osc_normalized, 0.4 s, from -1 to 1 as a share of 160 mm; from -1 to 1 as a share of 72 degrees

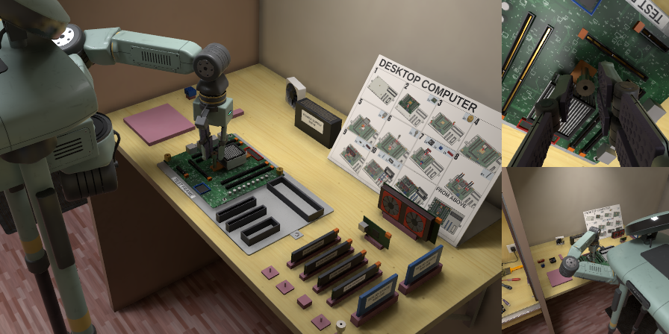R 564 37 926, -1 1 -100, -56 83 1, 24. Base. Camera -71 -976 1761, 48 65 -60, 80 -59 0

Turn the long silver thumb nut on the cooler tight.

[-0.001, 0.000, 0.002, -0.001, 0.001, 0.712, 0.60, 0.000, 0.000, 0.000]
